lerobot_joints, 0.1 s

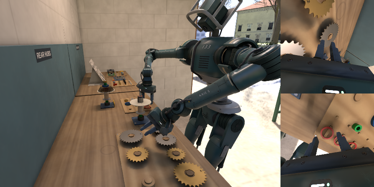R joints 86 47 -109 116 78 -72 26, 384 -181 49, 1 0 -100, 71 -71 0, 55. L joints 100 61 -135 106 50 -7 -48, 514 233 71, 57 -49 -66, 56 -36 75, 18. Torso joints 467. Base. Camera 682 866 453, -22 -93 -30, -97 24 -2
{"right_j1.pos": 86.3, "right_j2.pos": 47.5, "right_j3.pos": -108.6, "right_j4.pos": 116.3, "right_j5.pos": 77.5, "right_j6.pos": -71.9, "right_j7.pos": 26.1, "right_grip.pos": 50, "left_j1.pos": 99.9, "left_j2.pos": 60.8, "left_j3.pos": -135.1, "left_j4.pos": 106.3, "left_j5.pos": 50.1, "left_j6.pos": -6.5, "left_j7.pos": -48.1, "left_grip.pos": 16, "t1.pos": 466.9, "forward.pos": 0.0, "left.pos": 0.0, "turn_left.pos": 0.0}

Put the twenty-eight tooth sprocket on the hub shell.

{"right_j1.pos": 86.2, "right_j2.pos": 47.5, "right_j3.pos": -108.6, "right_j4.pos": 116.3, "right_j5.pos": 77.5, "right_j6.pos": -71.9, "right_j7.pos": 26.1, "right_grip.pos": 50, "left_j1.pos": 100.6, "left_j2.pos": 58.9, "left_j3.pos": -140.2, "left_j4.pos": 103.4, "left_j5.pos": 48.7, "left_j6.pos": 1.0, "left_j7.pos": -52.8, "left_grip.pos": 16, "t1.pos": 467.0, "forward.pos": 0.0, "left.pos": 0.0, "turn_left.pos": 0.0}
